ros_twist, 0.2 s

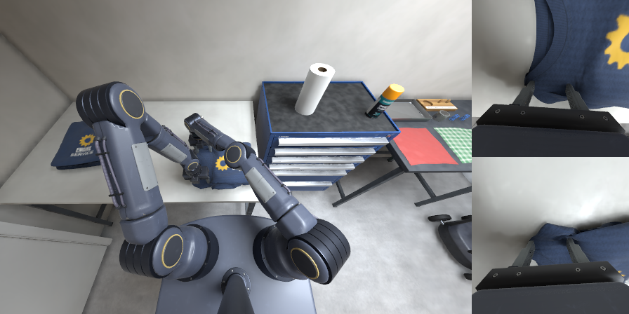R 569 186 838, 0 -4 -100, 3 -100 4, 65. L 375 180 838, 3 -4 -100, 2 -100 4, 63. Base. Head 0 57. Camera 43 2 1586, 54 0 -84, 0 -100 0

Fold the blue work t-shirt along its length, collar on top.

right_twist: {linear: {x: -0.006, y: 0.035, z: 0.004}, angular: {x: 0.01, y: 0.00, z: 0.00}}
right_gripper: {position: 0.070}
left_twist: {linear: {x: -0.001, y: 0.038, z: 0.003}, angular: {x: 0.00, y: 0.00, z: 0.00}}
left_gripper: {position: 0.070}
cmd_vel: {linear: {x: 0.000, y: 0.000}, angular: {z: 0.00}}
head: {pan: 0.00, tilt: 0.00}
